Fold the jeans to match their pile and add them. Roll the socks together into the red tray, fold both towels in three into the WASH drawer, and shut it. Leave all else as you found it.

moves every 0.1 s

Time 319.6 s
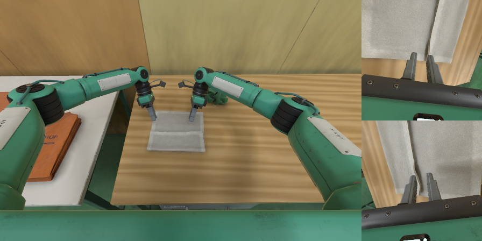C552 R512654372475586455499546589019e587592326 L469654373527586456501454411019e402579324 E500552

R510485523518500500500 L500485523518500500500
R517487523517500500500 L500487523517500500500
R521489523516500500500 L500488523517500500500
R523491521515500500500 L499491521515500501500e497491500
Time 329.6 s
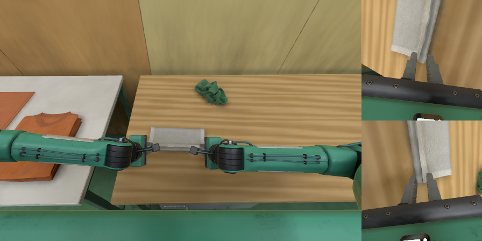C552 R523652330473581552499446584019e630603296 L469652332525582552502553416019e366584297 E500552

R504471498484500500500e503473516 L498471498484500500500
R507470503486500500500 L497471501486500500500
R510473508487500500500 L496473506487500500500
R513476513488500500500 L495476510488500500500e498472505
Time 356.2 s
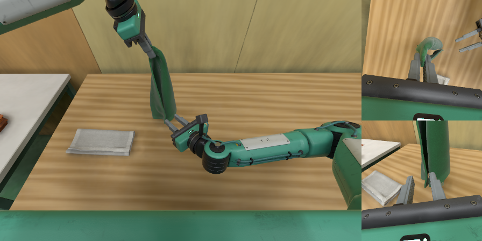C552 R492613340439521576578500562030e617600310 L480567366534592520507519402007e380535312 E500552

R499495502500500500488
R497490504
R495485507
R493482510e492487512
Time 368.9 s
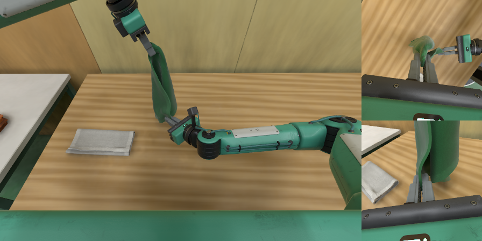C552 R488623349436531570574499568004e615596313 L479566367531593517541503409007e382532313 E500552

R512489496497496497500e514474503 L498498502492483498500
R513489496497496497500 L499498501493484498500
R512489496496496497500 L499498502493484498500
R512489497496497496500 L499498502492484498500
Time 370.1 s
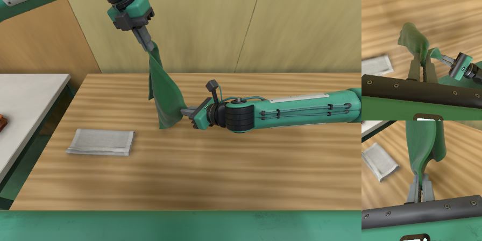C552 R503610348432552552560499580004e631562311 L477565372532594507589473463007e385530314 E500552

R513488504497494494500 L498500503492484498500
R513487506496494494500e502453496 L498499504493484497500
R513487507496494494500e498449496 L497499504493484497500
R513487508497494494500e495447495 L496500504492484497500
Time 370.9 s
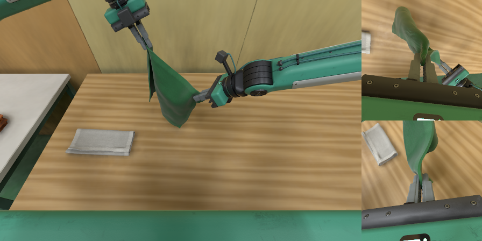C552 R514601354434566535546499589004e628522305 L475566376537593502592463511007e385530314 E500552

R511488511497495495500e494481496 L498499504493485497500
R511487511497495494500 L498500504493485497500
R511487510497494494500 L498501505492484498500
R511488510496494494500 L499501505492484498500
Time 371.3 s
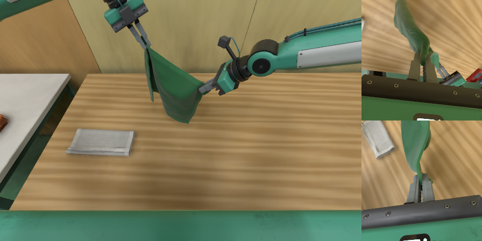C552 R519595360438574527538499592004e629519303 L474567378540591501584463538007e385530314 E500552

R510488510498494494500 L499500504493484496500
R508486511500494493500 L498500504493484495500e498502499
R508485512502494492500 L497500504493484494500e497503499
R508486513502494492500 L498500504494484494500e497505500
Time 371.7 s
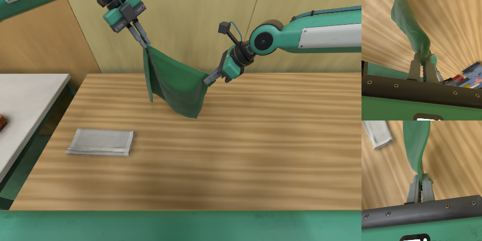C552 R523590365443580521530497595004e629521304 L473567381546589501570463561007e383531313 E500552

R509486515503494492500 L499502505494484494500e496505499
R509487515503494492500 L500503505494484493500e497505500
R508486516503495492500 L499503506493484493500e496504498
R507486516503495492500 L498503505493485494500e496505498
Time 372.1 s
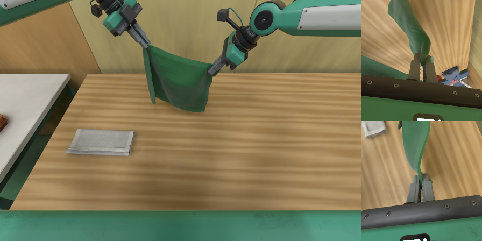C552 R527585372451585519521490597004e626519305 L473569383554584504550464579007e381532312 E500552

R507486517503494492500 L499503505494485494500
R508486518503494492500 L499504505494484494500
R508486519503494492500 L499504506494484494500
R507485519503495492500e482492510 L499504506493484493500
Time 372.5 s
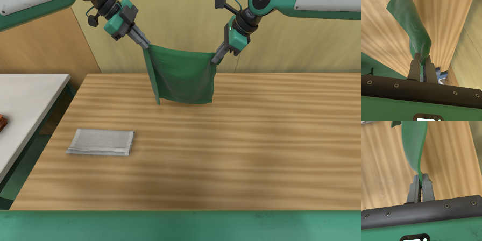C552 R530579380459589519510484598004e622517308 L472570386559580509528469591007e378534311 E500552

R506486519502495492500e482492510 L499505505494485494500
R505487517502495493500e484495509 L499504504495486495500
R504489514502496494500 L499503504496489496500
R503491511502497495500 L500502503496491496500
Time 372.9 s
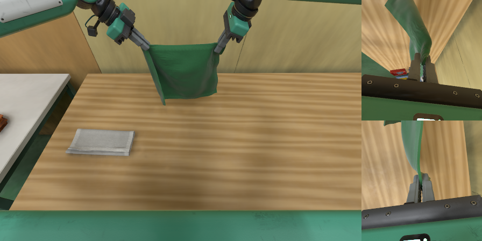C552 R532574388467593519502481598004e616514311 L472573389563576515507475597007e376536309 E500552

R502494506
L500500499499498499500
R501499499501500500500
hold
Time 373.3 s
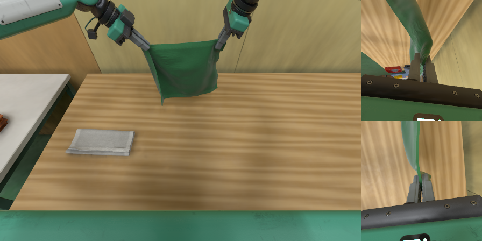C552 R532573390469593520500479598004e614513312 L472573389564575516502477597007e376536309 E500552

hold
hold
hold
hold
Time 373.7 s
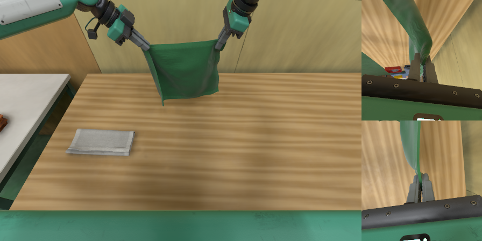C552 R532573390469593520500479598004e614513311 L472573389564575516502477597007e376536309 E500552

hold
hold
hold
hold
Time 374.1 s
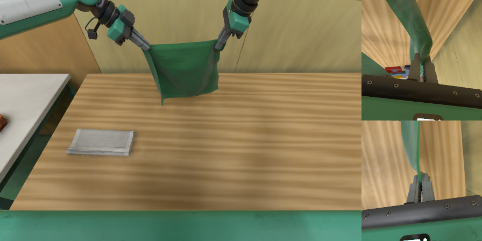C552 R532573390469593520500479598004e614513312 L472573389564575516502477597007e376536309 E500552

hold
hold
hold
hold
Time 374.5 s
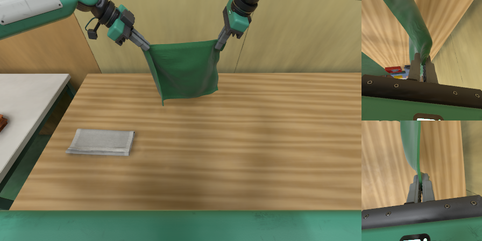C552 R532573390469593520500479598004e614513312 L472573389564575516502477597007e376536309 E500552

hold
hold
hold
hold
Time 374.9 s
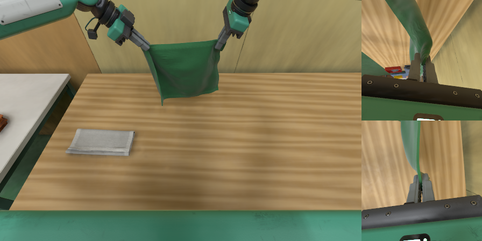C552 R532573390469593520500479598004e614513312 L472573389564575516502477597007e376536309 E500552

hold
hold
hold
hold
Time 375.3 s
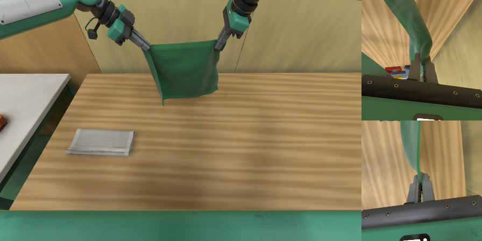C552 R532573390469593520500479598004e614513312 L472573389564575516502477597007e376536309 E500552

hold
hold
hold
hold
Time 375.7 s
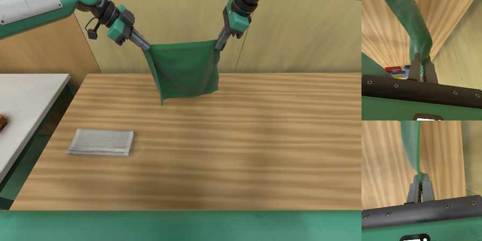C552 R532573390469593520500479598004e614513312 L472573389564575516502477597007e376536309 E500552

hold
hold
L500499499501501497500
R500500499499500500500 L500499500501502493500
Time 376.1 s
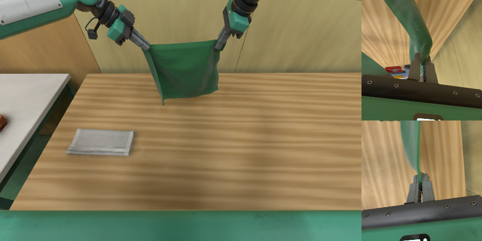C552 R532573390469593520500479598004e614513312 L472573389565574516502477597007e375537309 E500552

R500501500 L499500500502504488500
R500501500 L499500500502505486500
R501501500499500500500 L499500500502505485500
R501501500 L499499500502505485500
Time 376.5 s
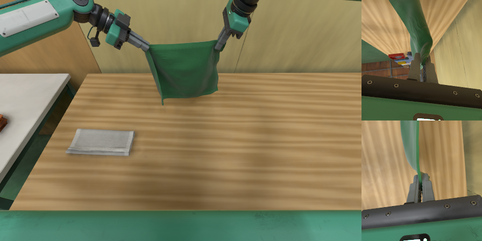C552 R533574390469593518500481598004e614514312 L472573390579560513504473596007e372547308 E500552

R501501500499500500500 L499500500503505485500
R501501500 L499499500503505485500
R501501500499500500500 L499499500502504486500
R501501500 L499499499502504487500e503529502
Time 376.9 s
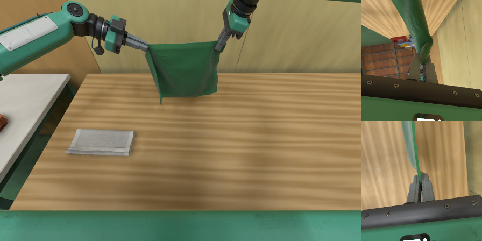C552 R533575391469594517500482598004e614515313 L471573390589544510505469595007e371558307 E500552

L499499499502504490500e504529501
R500500499 L499499499501503492500
hold
hold
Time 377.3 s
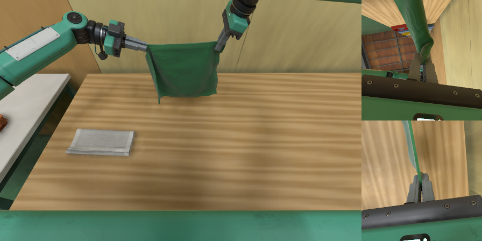C552 R533575391469594517500482598004e613515313 L470573390595531506505467594007e371567307 E500552

L501498499
hold
R501499499
hold
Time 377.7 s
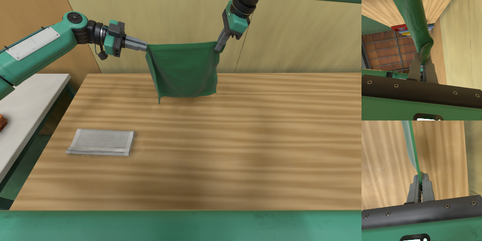C552 R533575391469594517500482598004e613515313 L471573391595531506505467594007e371567307 E500552

hold
hold
hold
hold
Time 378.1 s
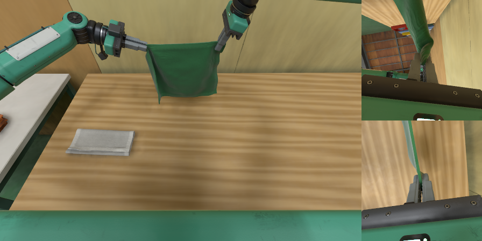C552 R533575391469594517500482598004e613515313 L471573391595531506505467594007e371567307 E500552

hold
R497499489499503500500 L497499497500503502500
R492499478498508499500e497488495 L494500496499507504500
R487499467497512498500e495480492 L492500494499510507500
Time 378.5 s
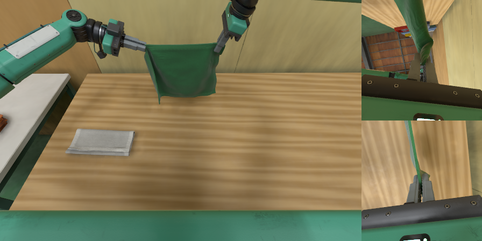C552 R531575387471594517505484599004e613513311 L469573390594533501510468594007e372566308 E500552

R484499461497515497500e492478491 L490500493498512508500
R482500459496516497500e489478492 L488500493498513509500
R481500459496516497500e485477493 L489501493498514510500
R481501461496516497500e482476494 L490500493498514510500
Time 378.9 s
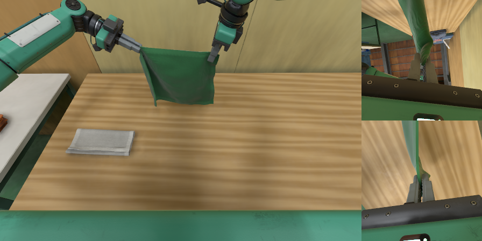C552 R524576371479596518526488596004e610502307 L465574388588545484531473591007e377561312 E500552

R479501460496517497500e478477495 L492501491497514510500
R479501461496517497500e475478496 L494500491498514510500
R477501462496517497500e472479496 L495500491498515510500
R477501463495517498500e470481497 L496500491499515508500
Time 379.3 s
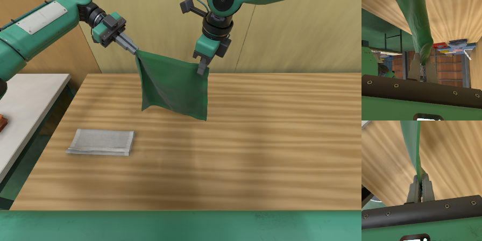C552 R515577355488598517548490587004e600492304 L461575385575555465552482583006e385556318 E500552

R475502464495517499500e469483498 L498501492501516507500
R474502465495517499500e468485499 L498502492503516506500
R473503465494517499500e466487499 L499503491503517506500
R471503465494517499500e464489499 L499504490503517506500
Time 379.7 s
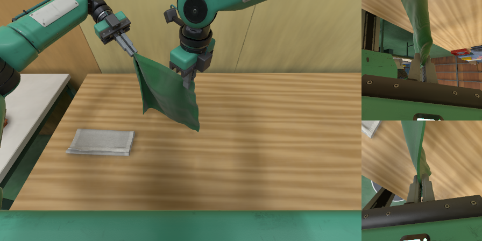C552 R506578342494599513566494575004e587484302 L460576382562562452569485571006e392553323 E500552

R470504466495517499500e464491499 L500505490503517506500
R470505467495517500500e464493500 L499506490503516506500
R470506469494516500500e464494500 L500506489503516506500
R470507470494517499500e463497500 L500506489503517506500e517483506
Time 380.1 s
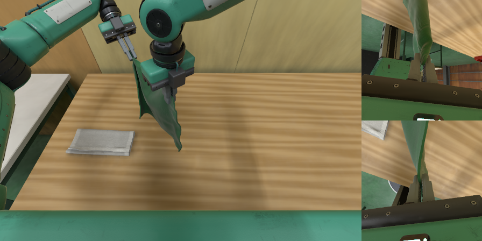C552 R492581327498600505584498554004e571480300 L460579378541569441587490549006e399551326 E500552

R470507471495517499500e468504505 L501506489503517505500e517474504
R470507473495516500500e475510511 L500506488503516505500e513478503
R469509473494516501500e473509509 L502508486504517504500e510486502
R468512474495516502500e471509508 L504511485505517504500
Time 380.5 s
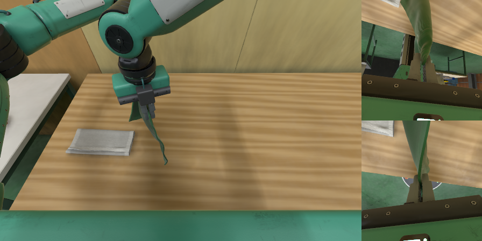C552 R479584315500600498595501532004e558481302 L460582374521574437596495526006e403541326 E500552

R467513475495516502500e474514512 L506513483505516504500
R469516477495516502500e477518516 L508515483505516504500e506495502
R475518482495516502500e482522518 L508518486505516503500e510492502
R485521488496513504500e491519516 L510521490504514505500e514494504
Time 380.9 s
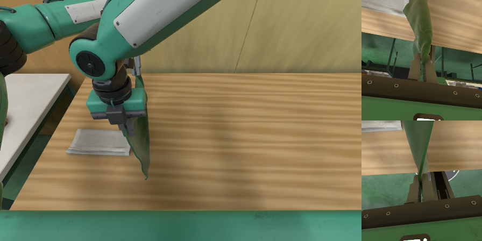C552 R467591306497600491600504509004e548487307 L462589367503580439600498502006e405538327 E500552

R495523493497509506500 L509522495503509507500e518496505
R503521497499504507500 L509520498503505507500e519495505
R506517498500501507500 L506517499502502506500e515499504
R505509498 L503510498501500504490e509502503
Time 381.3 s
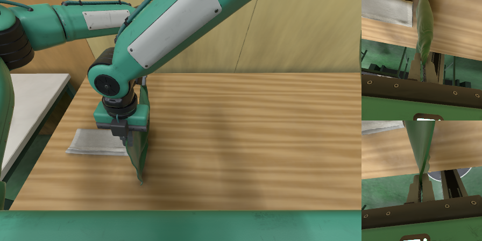C552 R466600305488599489599513501004e548491310 L465598366489581443599508493006e411536328 E500552

R502503499
hold
hold
hold
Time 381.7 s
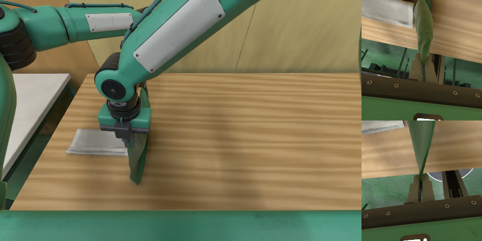C552 R466601305487599489599513501004e549491310 L465599366489581443599509494005e411537328 E500552

hold
hold
hold
L502499499
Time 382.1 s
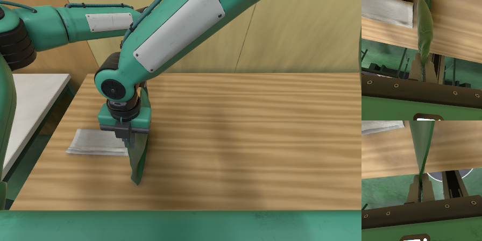C552 R466601305487599489599514501004e548491310 L465599366489581443599509494005e411537328 E500552

hold
hold
hold
hold
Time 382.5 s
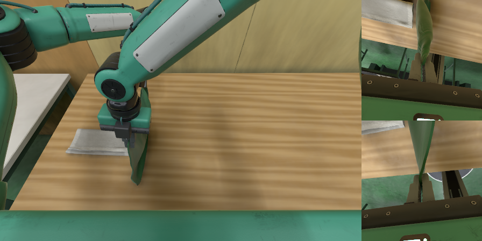C552 R466601305487599489599514501004e548491310 L466599366489581443599509494005e411537328 E500552

hold
hold
hold
hold
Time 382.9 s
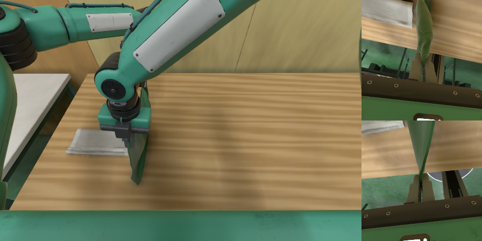C552 R466601305487599489599513501004e548491310 L466599366489581443599509494005e411537328 E500552

hold
hold
hold
hold
